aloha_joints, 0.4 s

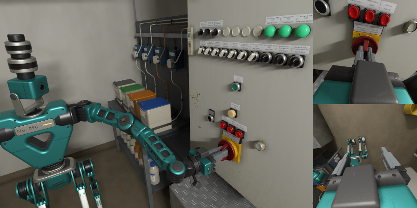R joints 164 27 -135 73 -33 110 -150, 381 -226 1274, 0 0 -100, 0 -100 0, 94. L joints 91 33 -134 31 -144 81 -71, 588 649 1010, 0 100 0, 100 0 -2, 14. Torso joints 135. Camera 1048 181 1489, -84 38 -38, 44 89 -9
[1.594, 0.575, -2.330, 0.535, -2.515, 1.410, -1.246, 0.15, 2.854, 0.475, -2.358, 1.282, -0.576, 1.925, -2.615, 1.00, 0.135]

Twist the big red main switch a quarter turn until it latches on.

[1.594, 0.578, -2.334, 0.541, -2.515, 1.413, -1.267, 0.31, 2.854, 0.475, -2.358, 1.282, -0.576, 1.925, -2.615, 1.00, 0.135]
